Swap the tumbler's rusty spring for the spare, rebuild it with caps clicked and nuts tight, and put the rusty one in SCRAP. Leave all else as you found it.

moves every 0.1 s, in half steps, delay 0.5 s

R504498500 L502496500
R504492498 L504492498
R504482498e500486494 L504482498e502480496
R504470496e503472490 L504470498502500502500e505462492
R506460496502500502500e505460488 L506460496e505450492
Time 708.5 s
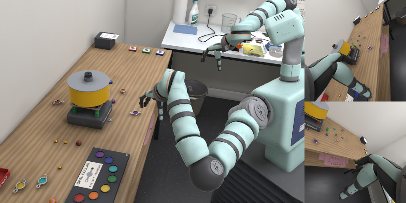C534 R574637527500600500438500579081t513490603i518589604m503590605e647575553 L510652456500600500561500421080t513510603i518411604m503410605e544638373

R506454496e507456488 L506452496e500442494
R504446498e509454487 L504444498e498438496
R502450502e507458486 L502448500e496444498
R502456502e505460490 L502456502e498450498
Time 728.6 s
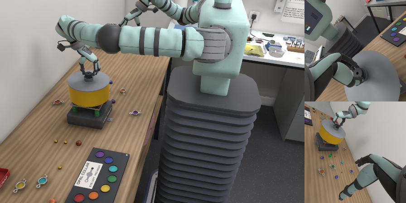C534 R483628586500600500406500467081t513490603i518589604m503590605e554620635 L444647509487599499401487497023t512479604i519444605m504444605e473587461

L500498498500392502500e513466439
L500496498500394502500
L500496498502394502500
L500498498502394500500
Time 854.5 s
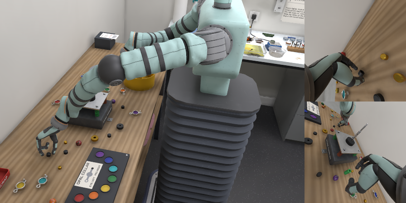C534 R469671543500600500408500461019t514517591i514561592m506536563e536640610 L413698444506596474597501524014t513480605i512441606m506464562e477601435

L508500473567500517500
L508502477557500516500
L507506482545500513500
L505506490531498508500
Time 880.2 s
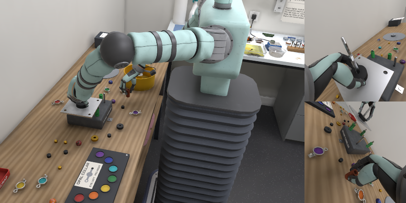C534 R484691545500600500409500459011t513528604i520552606m506552605e552646612 L439668487524589539585500448040t513486605i520433605m505433605e482577419

hold
hold
hold
hold
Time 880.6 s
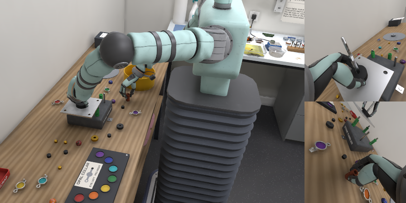C534 R484696545500600500409500460011t513528604i520552606m506552605e553647611 L439668486524589539585500448040t513486605i520433605m505433605e482577419

hold
R502498498
hold
hold
hold
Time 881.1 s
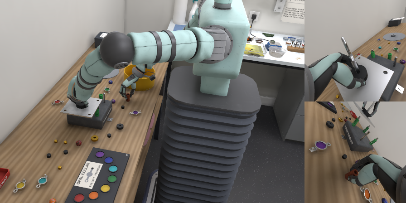C534 R484696545500600500409500460011t513528604i520552606m506552605e553647611 L439668486524589539585500448040t513486605i520433605m505433605e482577419

Rt501505499i499496499m500498500
Rt501500500i500499500m500499500
Rt500499500i500501500m500501500
Rt500499500i500502500m500502500
Rt500499500i500503500m500503500
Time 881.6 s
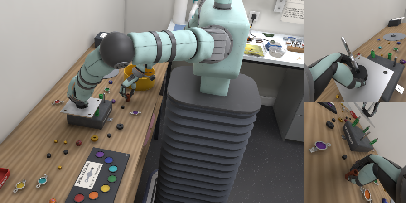C534 R484696545500600500409500460011t513528604i520551606m506552605e553648611 L439668486524589539585500448040t513486605i520433605m505433605e482577419

Rt500498500i500503500m500503500
Rt500492500i500509499m500508500
Ri500507499
Rm500504500
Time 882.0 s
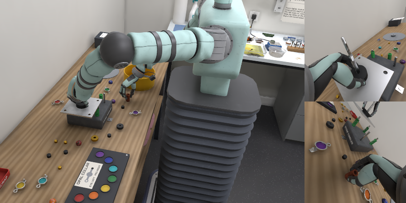C534 R484696545500600500409500460014t513526605i520553606m506552605e553648611 L439668486524589539585500448040t513486605i520433605m505433605e482577419

Ri500501500
hold
hold
R502486500
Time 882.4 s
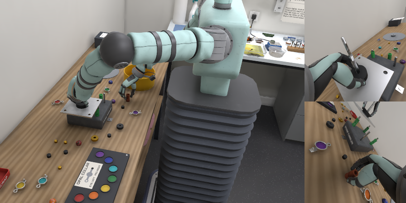C534 R484697545500600500409500460025t513522605i520559606m506559605e553648611 L439668486524589539585500448040t513486605i520433605m505433605e482577419

R502466500
R500454500
R496456502
R480466499e472486502
R456476495e454486493
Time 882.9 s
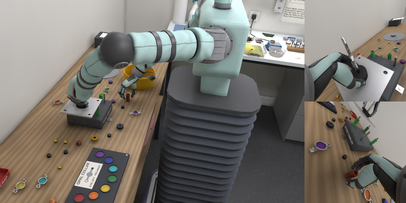C534 R484696545500600500409500460030t513518605i520561605m506561605e553648611 L439668486524589539585500448040t513486605i520433605m505433605e482577419

R432486493500502500500e443488480
R414496492500504500500e436488469
R410500491
R420504492500502502500
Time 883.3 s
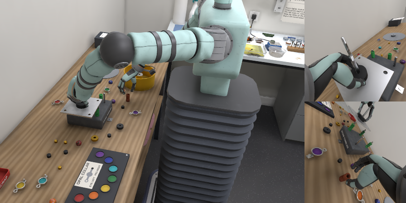C534 R482688545500600500409500460030t513518605i520561605m506561605e551646612 L439668486524589539585500448040t513486605i520433605m505433605e482577419

R438504495500502502500
R458502497500502502500
R474500498
R484498499
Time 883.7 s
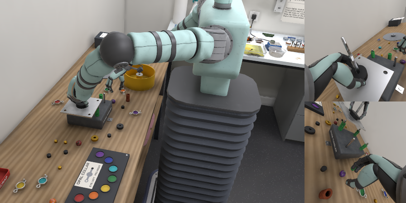C534 R466686543501600500408501461030t513518605i520561605m506561605e539643608 L439668487524589539585500448040t513486605i520433605m505433605e482577419

R490498499
hold
hold
hold
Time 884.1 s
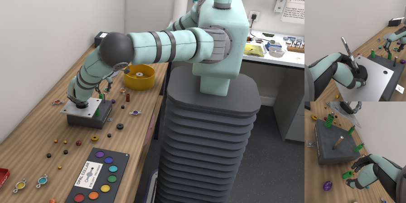C534 R453688542501600500407501462030t513518605i520561605m506561605e529640602 L439668486524589539585500448040t513486605i520433605m505433605e482577419

hold
hold
hold
hold
R500514500
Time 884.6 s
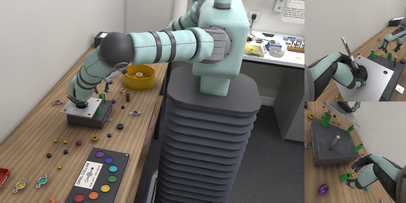C534 R451688541500600500407500462030t513518605i520561605m506561605e528640600 L439668486524589539585500448040t513486605i520433605m505433605e482577419

R500530500
R500530500
R502524500
R504518500
R504510500
R502502500
hold
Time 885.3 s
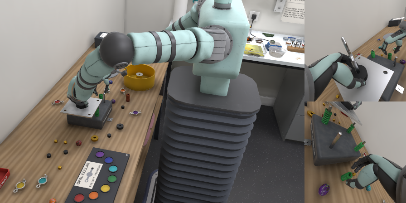C534 R451691541500600500407500462030t513518605i520561605m506561605e528641599 L439668486524589539585500448040t513486605i520433605m505433605e482577419

hold
Rt500503500i500497500m500498500
Rt500505500i500495500m500496500
Rt500505500i500495500m500496500
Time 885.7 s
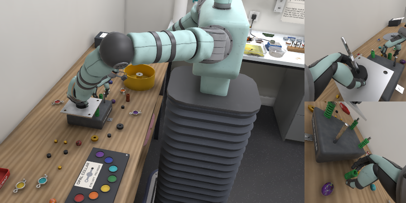C534 R451696541500600500407500462030t513518605i520561605m506561605e528642598 L439668486524589539585500448040t513486605i520433605m505433605e482577419

Rt500505500i500495500m500496500
Rt500504500i500495500m500496500
Rt500504500i500494500m500496500
Rt500504500i500494500m500495500
Rt500501500i500498500m500495500
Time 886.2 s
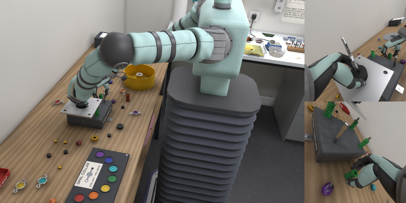C534 R451696541500600500407500462024t513521605i520558605m506558605e528642597 L439668486524589539585500448040t513486605i520433605m505433605e482577419

Rt500500499i499500499m500498500
Rt500506498i499497499
Rt501511497i499494498m499498498
Rt501510498
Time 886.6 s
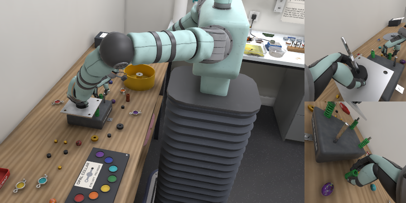C534 R451696541500600500407500462015t513526605i521552606m506553605e528642597 L439668486524589539585500448040t513486605i520433605m505433605e482577419

Rt501508498i499495499
Rm500497499
Rt501508498
hold
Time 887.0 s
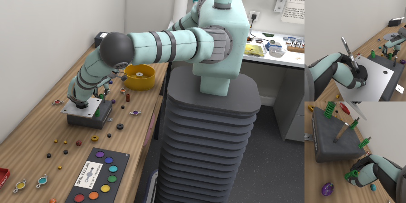C534 R451696541500600500407500462013t513526604i520551605m506552605e528642597 L439668486524589539585500448040t513486605i520433605m505433605e482577419

hold
R502488502t501509498i499495498m500496499
R502474500
R504454498
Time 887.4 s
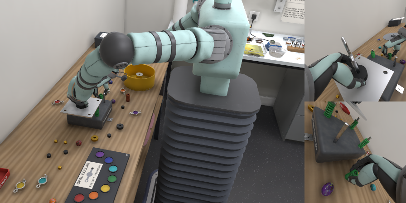C534 R451696541500600500407500462012t512527604i520550606m505552605e528642597 L439668486524589539585500448040t513486605i520433605m505433605e482577419

R504436496t501509497m500496498
R509422481t501510497
R515416461i499494498
R520420445t501511497m500495498
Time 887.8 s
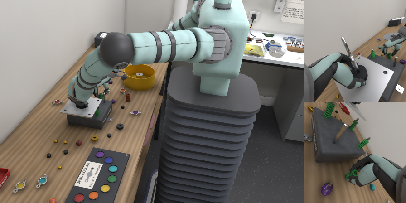C534 R451695541500600500407500462012t512527604i520550606m505552605e528642598 L439668486524589539585500448040t513486605i520433605m505433605e482577419

R523428436
R523442437
R520460445
R517478459500498500500e484494477
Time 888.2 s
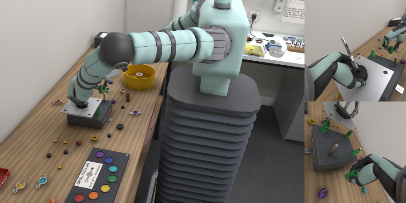C534 R452681538500600500407500462011t512527604i520550605m505552605e527639600 L439668487524589539585500448040t513486605i520433605m505433605e482577419

R512496473
R507506488
R504508498
R504504500
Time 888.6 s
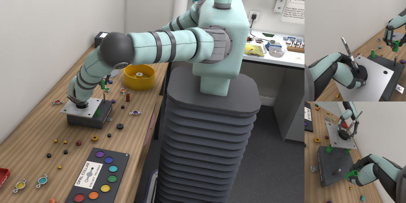C534 R456667524500600500407500462011t512527604i520550605m506552605e521638594 L439668486524589539585500448040t513486605i520433605m505433605e482577419

hold
hold
hold
hold
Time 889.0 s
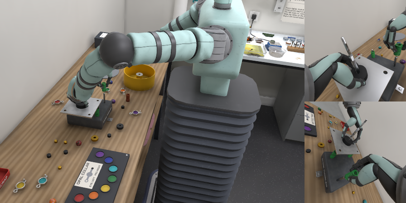C534 R458667519500600500408500462011t512527604i520550605m506552605e519637589 L439668486524589539585500448040t513486605i520433605m505433605e482577419

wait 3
Rt502511497
R504496502
hold
hold
R506504502498500504500
R506512500497500508500
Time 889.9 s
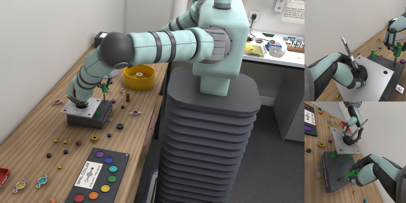C534 R458667519500600500408500462011t512527604i520550605m506552605e520638589 L439668486524589539585500448040t513486605i520433605m505433605e482577419

R506514500498500506500
R504510500
R502504502
hold
